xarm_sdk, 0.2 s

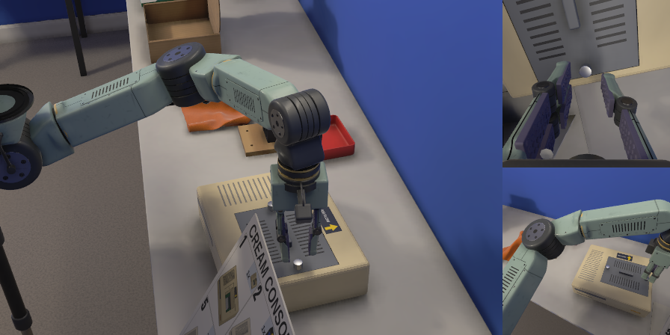R 682 -346 914, 0 0 -100, 98 -20 0, 32. Camera 436 -1158 1706, 17 78 -60, 97 -24 -4
arm.set_servo_cartesian([681.8, -346.3, 914.2, -179.9, 0.2, 78.3])
arm.set_gripper_position(224)

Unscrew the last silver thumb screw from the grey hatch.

arm.set_servo_cartesian([681.5, -345.1, 891.5, -179.9, 0.0, 78.1])
